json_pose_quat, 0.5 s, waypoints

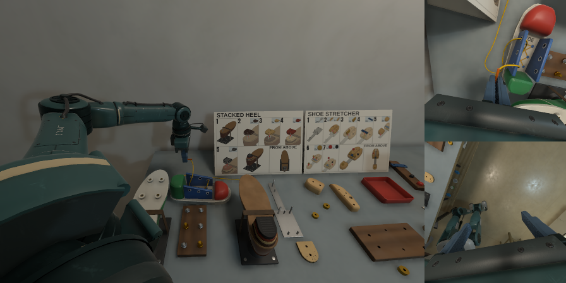R 268 -398 400, 0 0 -100, 0 -100 0, 110. L 409 509 133, -1 -1 -100, -72 -70 2, 3. Base. Head 43 34. Camera 94 60 587, 60 56 -56, 68 -73 0
{"right": {"position": [0.268, -0.398, 0.400], "rotation": [0.000, -1.000, 0.000, 0.000], "gripper": 0.110}, "left": {"position": [0.409, 0.509, 0.133], "rotation": [0.007, 0.921, -0.390, -0.003], "gripper": 0.003}, "base": [0.000, 0.000, 0.000], "head": [0.749, 0.600]}

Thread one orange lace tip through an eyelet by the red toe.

{"left": {"position": [0.445, 0.565, 0.041], "rotation": [0.000, 0.836, -0.549, -0.001], "gripper": 0.000}}
